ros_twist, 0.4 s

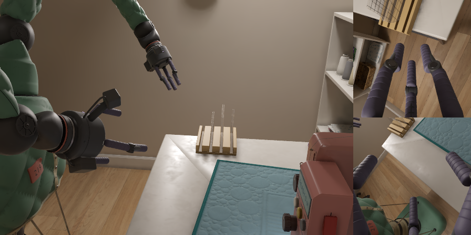R 438 -140 228, 44 79 -43, 87 -49 1, 102. L 452 453 165, 52 -45 -73, -72 -68 -9, 30. Camera 633 -765 542, -13 92 -38, 99 14 0

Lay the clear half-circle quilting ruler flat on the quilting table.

right_twist: {linear: {x: 0.000, y: 0.000, z: 0.000}, angular: {x: 0.00, y: 0.00, z: 0.00}}
right_gripper: {position: 0.102}
left_twist: {linear: {x: 0.139, y: -0.015, z: -0.012}, angular: {x: 0.10, y: 0.12, z: -0.69}}
left_gripper: {position: 0.030}
